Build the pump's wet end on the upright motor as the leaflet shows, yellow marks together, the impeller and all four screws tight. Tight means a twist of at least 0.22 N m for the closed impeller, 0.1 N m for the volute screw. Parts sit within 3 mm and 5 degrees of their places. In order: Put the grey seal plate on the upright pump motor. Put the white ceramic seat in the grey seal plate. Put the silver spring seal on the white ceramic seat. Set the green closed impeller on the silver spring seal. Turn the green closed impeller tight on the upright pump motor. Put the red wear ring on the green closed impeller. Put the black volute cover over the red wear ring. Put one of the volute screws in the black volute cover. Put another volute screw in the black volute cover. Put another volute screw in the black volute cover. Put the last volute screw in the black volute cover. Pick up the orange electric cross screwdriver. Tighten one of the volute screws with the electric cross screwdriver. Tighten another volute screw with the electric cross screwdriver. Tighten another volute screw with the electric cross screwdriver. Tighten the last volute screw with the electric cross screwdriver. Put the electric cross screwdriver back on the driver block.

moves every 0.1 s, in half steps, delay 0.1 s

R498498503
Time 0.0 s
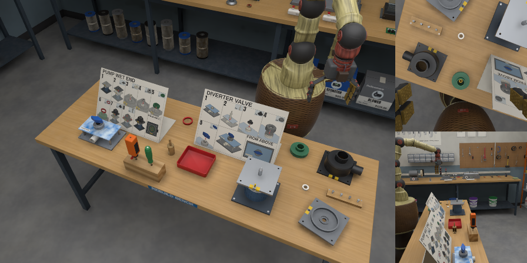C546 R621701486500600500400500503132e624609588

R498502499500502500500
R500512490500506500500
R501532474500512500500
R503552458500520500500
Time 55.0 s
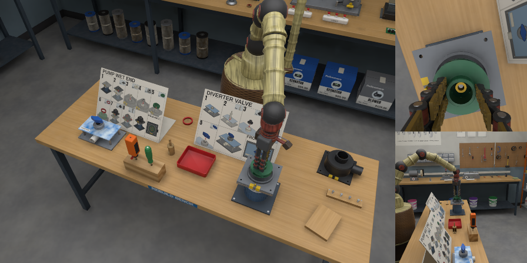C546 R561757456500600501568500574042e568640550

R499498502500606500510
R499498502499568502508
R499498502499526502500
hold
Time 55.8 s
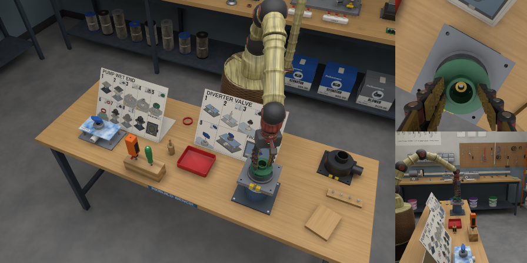C546 R562757455500600500599500511050e568640550

R498498503500414500500
R499496502500392500500
R499496502500388500500
R499496502500388500500
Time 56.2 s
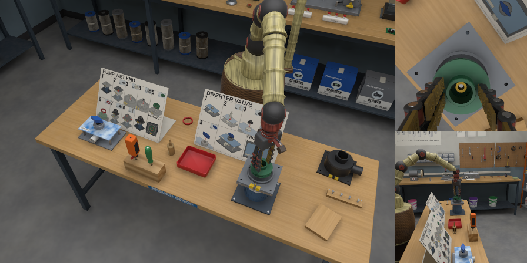C546 R562757456500600500581500559050e568640550

R498498503500388500500
R498498503500388500500
R498496503500388500500
R499496502500388500500
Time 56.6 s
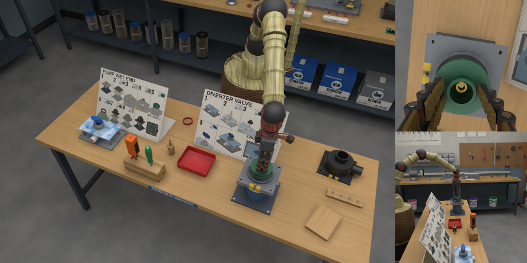C546 R562757456500600500512500599050e568639550

R499496502502388501500
R499498502502388501500
R499498502500388500500
R499496504501388498500
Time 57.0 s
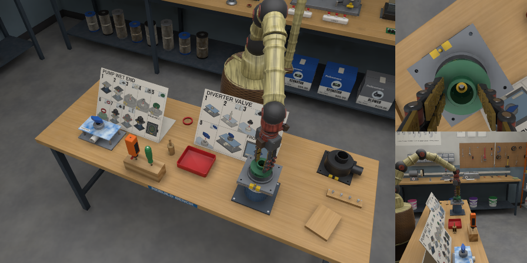C546 R562757455500600500436500577050e568640550

R499496504500388500500
R498496503500388500500
R498498503500388500500
R499496502500388500500
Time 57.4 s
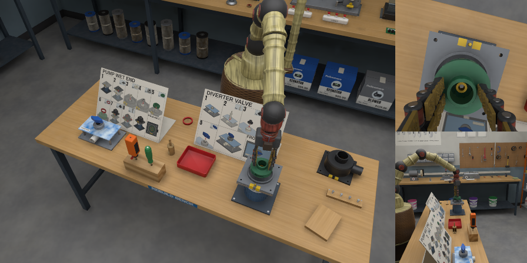C546 R562757456500600500400500506050e568639550

R499496502500388500500
R499496502500388500500
R499498502500388500500
R499498502500388500500
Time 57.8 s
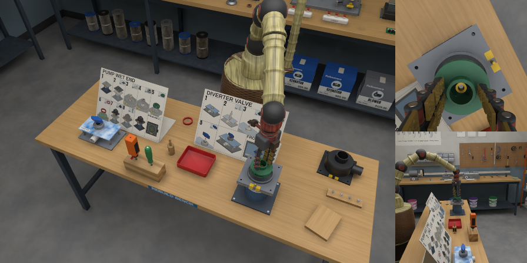C546 R562757456500600500427500431050e568640550

R498496503500388500500
R498496503500388500500
R499496504500396500500
R500496503499434502500
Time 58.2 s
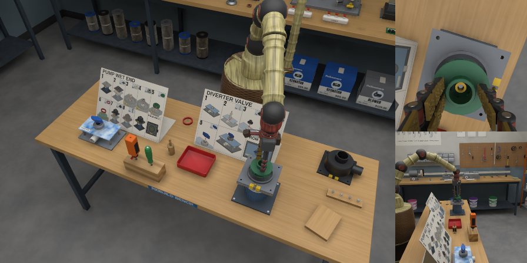C546 R561757456500600500501500400050e568640550

hold
R499496502500496500500
R499498502500500500487
hold
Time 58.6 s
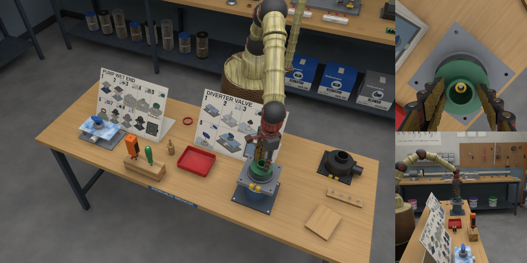C546 R562757456500600500530500405050e568640550

hold
R498496503
hold
hold
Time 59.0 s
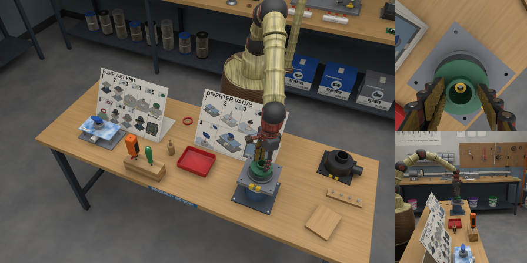C546 R562757456500600500530500405049e568640550

hold
hold
R499496502500500500493
hold
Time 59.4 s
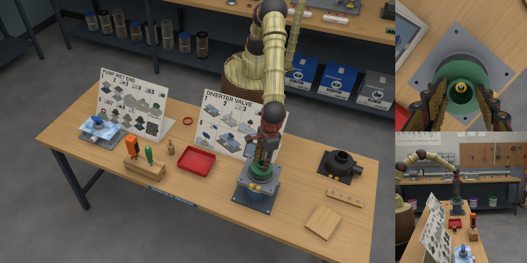C546 R562757456500600500530500405042e568640550

hold
R499496502500544500500
R499496502498590499500
R499496502498612499500
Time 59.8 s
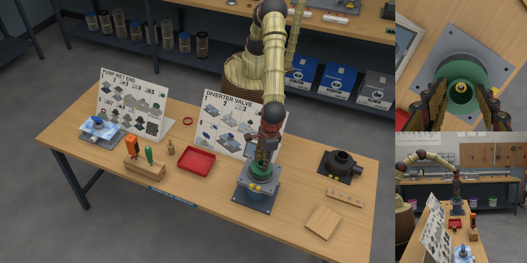C546 R562757456500600500509500400042e568640550

R499496502498612499500
R499496502498612499500
R499496502498612499500
R499496502498612499500
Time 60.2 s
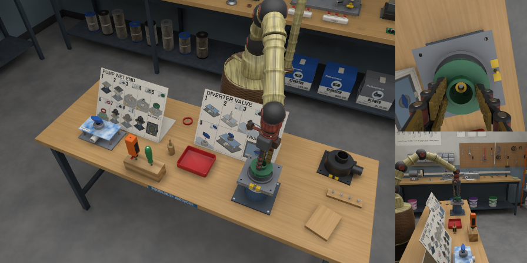C546 R561757456500600500433500425042e568640550

R499496502498612499500
R499496502499612502500
R499496502499612502500
R499496502499612502500
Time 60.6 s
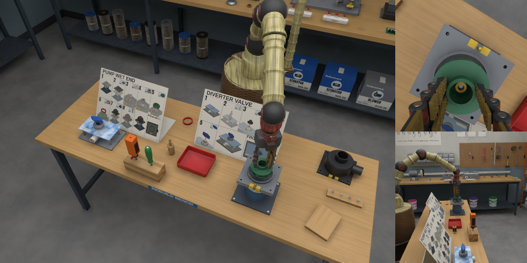C546 R561757456500600501400500508042e568640550

R499498502497612500500
R499498502497612500500
R499498502500612500500
R499498502500612500500
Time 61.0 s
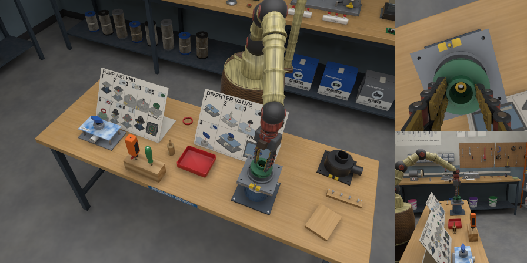C546 R561757456500600500437500578042e568640550

R499498502498612499500
R499498502497612500500
R499498502499612502500
R499498502498612499500
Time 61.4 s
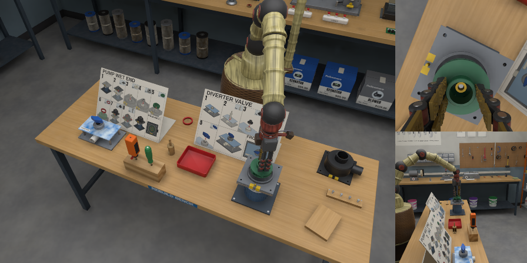C546 R562757456500600501514499599042e568640549

R499498502498612499500
R499498502497612500500
R499498502499612502500
R499498502499612502500
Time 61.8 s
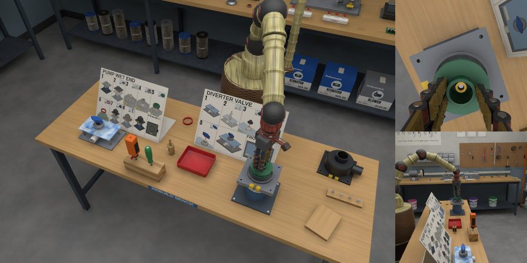C546 R562757456500600501582500557042e568640549

R499496502499606502510
R499496502497568500508
hold
hold
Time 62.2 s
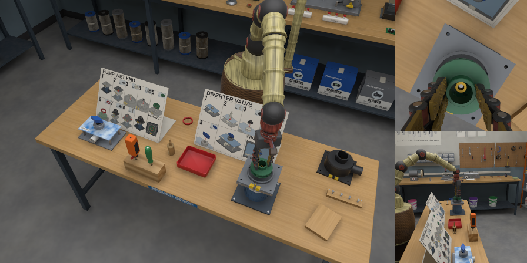C546 R562757456500600500599500511042e568640550

hold
R499498504500500500500
R499498504500492500500
R498498503500454500500
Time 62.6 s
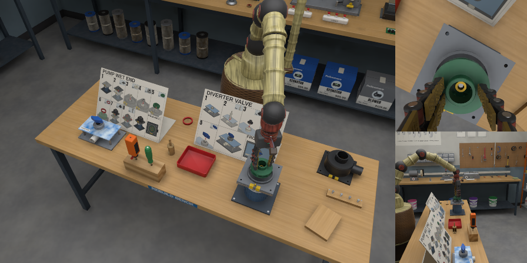C546 R562757456500600500599500511050e568640550

R499496502500414500500
R499496502500392500500
R499496502500388500500
R498498503502388501500
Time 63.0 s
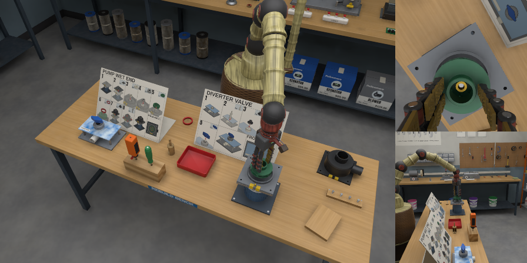C546 R562757455500600500574500567050e568640550

R498498503502388501500
R499496504500388500500
R500496503500388500500
R498496503500388500500
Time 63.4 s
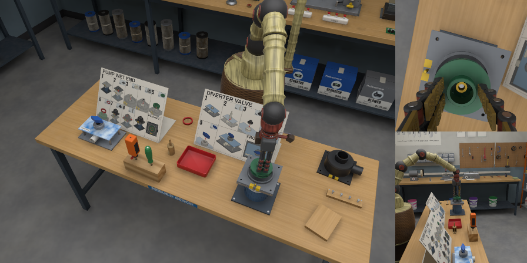C546 R562757456500600500502500600050e568640550

R499498502500388500500
R499496502500388500500
R499496502502388501500
R498496503502388501500
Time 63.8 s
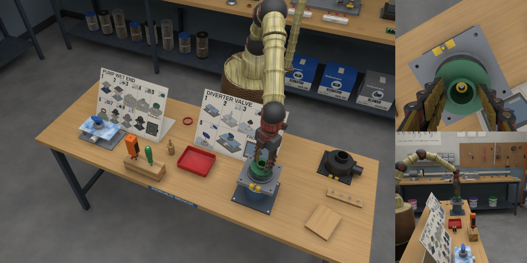C546 R562757456500600500422500562050e568640550

R498498503500388500500
R498498503501388498500
R499496502500388500500
R499496502500388500500
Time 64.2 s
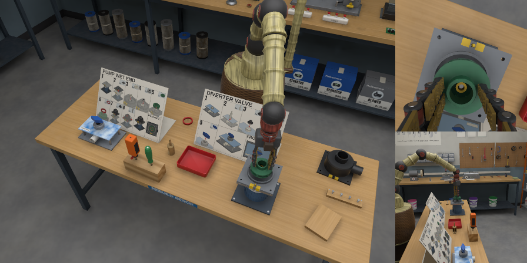C546 R562757456500600500400500496050e568640550

R500496503500388500500
R498496503500388500500
R499496502500388500500
R499498502500388500500
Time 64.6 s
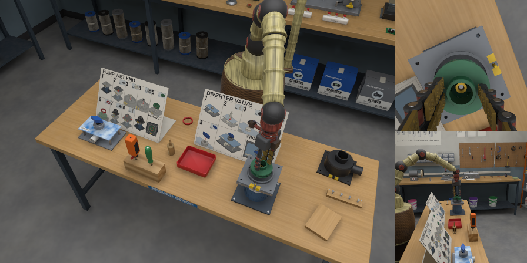C546 R562757456500600500435500424050e568640550

R499498502500388500500
R498498503500388500500
R499496504500396500500
R499496504500434500500
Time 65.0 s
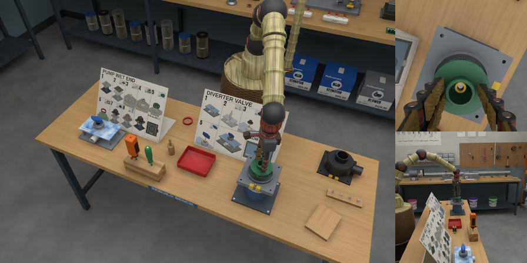C546 R562757456500600500519500402050e568640550

hold
R499496502500496500500
R499496502500500500486
hold
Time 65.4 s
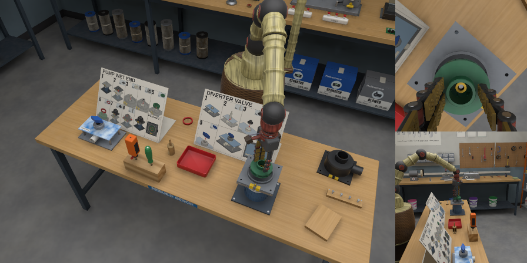C546 R562757456500600500530500405050e568640550

hold
hold
hold
hold
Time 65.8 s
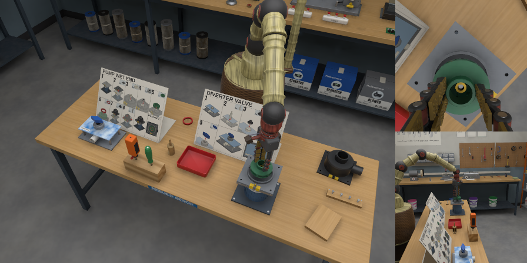C546 R562757456500600500530500405043e568640550

hold
R499498502500500500491
hold
hold
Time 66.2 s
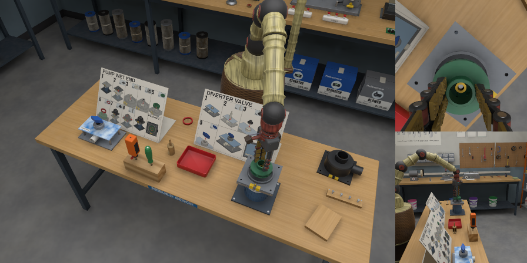C546 R562757456500600500530500404042e568640550

R499498502500544500500
R499498502500590500500
R499498502499612502500
R498498503499612502500
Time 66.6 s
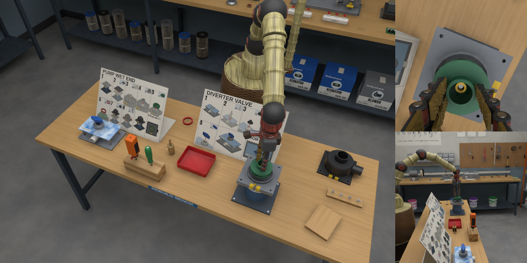C546 R562757456500600501488501401042e568640549

R498498503498612499500
R498498503498612499500
R500498503497612500500
R500498503499612502500
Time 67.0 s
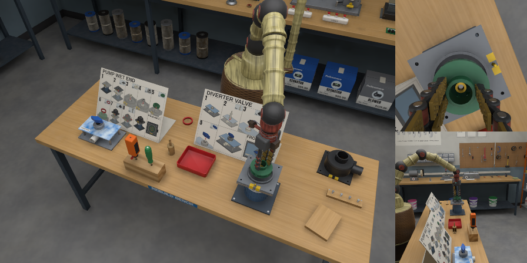C546 R561757456500600500414500449042e568640550

R500498503499612502500
R500498503499612502500
R500498503499612502500
R500498503499612502500
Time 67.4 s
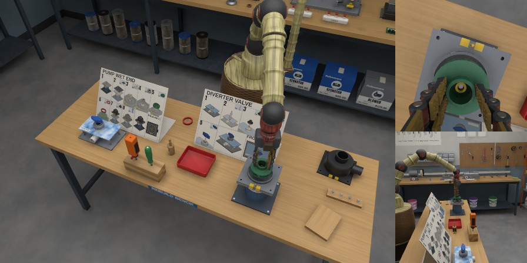C546 R561757456500600500404500528042e568640550

R500498503499612502500
R500498503499612502500
R502498501500612500500
R502498501500612500500
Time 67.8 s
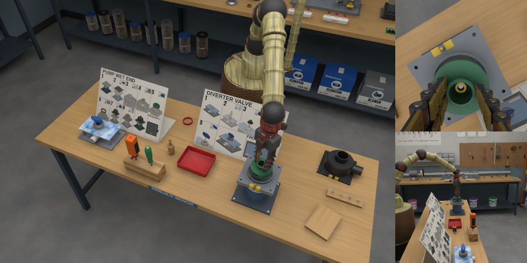C546 R561757456500600500455500589042e568640550

R502498501500612500500
R500498500500612500500
R500498500500612500500
R500498500500612500500
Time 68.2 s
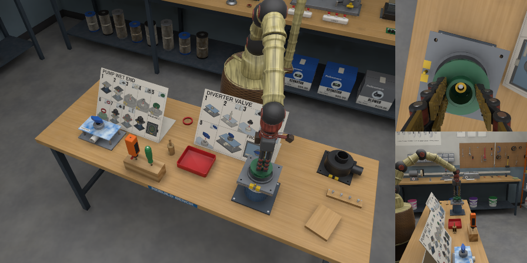C546 R561757456500600500524500597042e568640550

R500498500498612499500
R500498500497612500500
R500498500499612502500
R500498500499604502510
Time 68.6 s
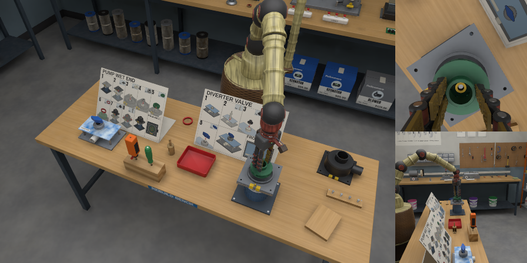C546 R562757456500600500587500549042e568640550

R500498500497566500508
R499498502497526500500
hold
hold
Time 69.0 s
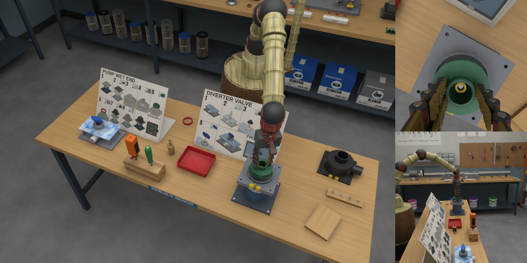C546 R562757456500600500599500510043e568640550

R499496502
R498494503500492500500
R498496503500454500500
R499496502500414500500
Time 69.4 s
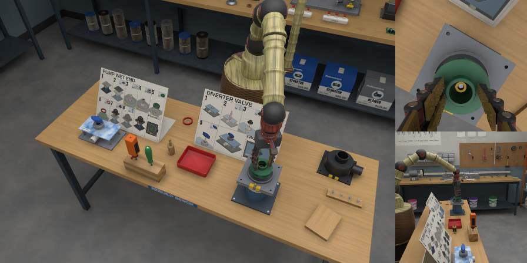C546 R561757456500600500597500524050e568640550

R499498502500392500500
R499496502500388500500
R499498504500388500500
R499496504500388500500
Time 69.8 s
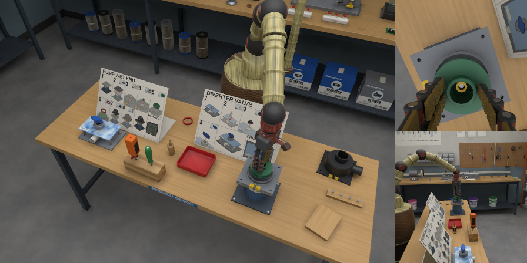C546 R562757455500600500559500580050e568640550

R498496503500388500500
R499496502500388500500
R499496502500388500500
R499498502502388501500
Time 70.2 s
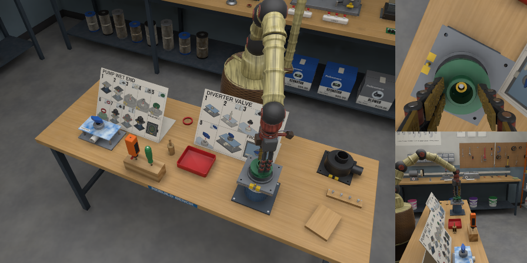C546 R562757456500600500482500598050e568640550

R499496502502388501500
R499496502500388500500
R498496503500388500500
R498498503500388500500
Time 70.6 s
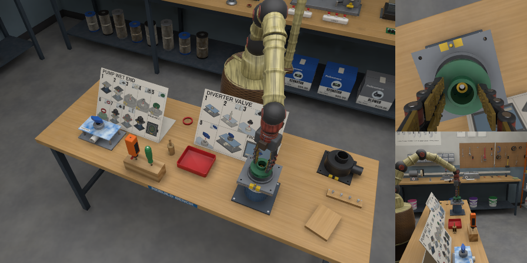C546 R562757455500600500416500554050e568640550

R498498503500388500500
R499498502500388500500
R499496502500388500500
R499496502502388501500
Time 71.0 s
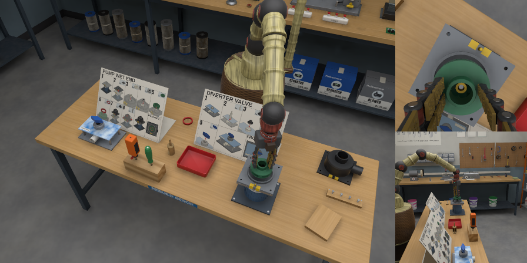C546 R562757456500600500406500466050e568640550

R498496503502388501500
R499498504500388500500
R499496504500388500500
R499496502500388500500
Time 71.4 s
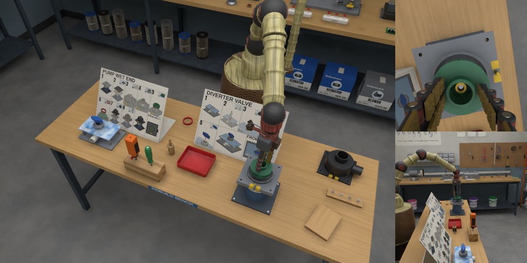C546 R562757456500600500452500412050e568640550

R499496502500388500500
R499498502500396500500
R498498503500434500500
R499496502500474500500
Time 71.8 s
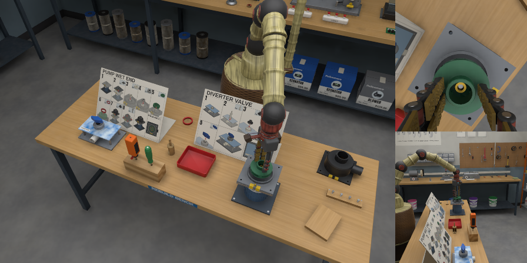C546 R562757456500600500526500403050e568640550

hold
R500496503500500500486
hold
hold
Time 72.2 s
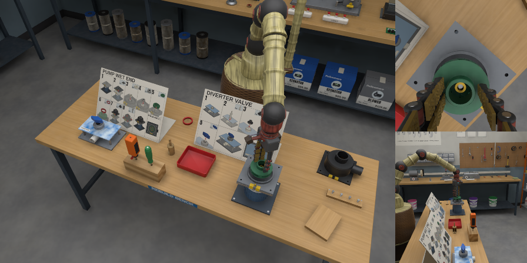C546 R562757456500600500530500405050e568640550

hold
hold
hold
hold
